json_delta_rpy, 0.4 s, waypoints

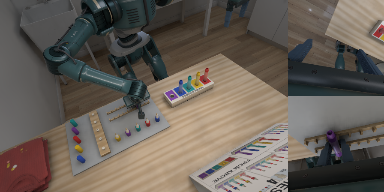R 364 -284 27, -48 12 -87, -23 -97 -1, 23. L 463 278 244, 0 0 -100, 0 -100 0, 110. Base. Camera 829 -492 640, -57 32 -75, 62 77 -14

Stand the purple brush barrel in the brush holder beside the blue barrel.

{"right": {"position": {"x": 0.0, "y": 0.0, "z": -0.2}, "rotation": {"roll": 0.0, "pitch": -0.1, "yaw": 0.0}, "grip": 0.08}, "left": {"position": {"x": -0.3, "y": 0.1, "z": 0.2}}, "base": {"forward": -0.2, "left": 0.1, "turn_left": 0.0}}
